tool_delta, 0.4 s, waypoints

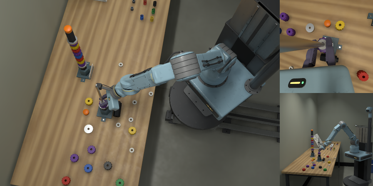R -171 1349 456, -72 67 -14, -19 1 98, 21. Base. Camera 2211, 1 94 34, 100 -1 0

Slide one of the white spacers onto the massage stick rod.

R495500505500500500491 B500500500
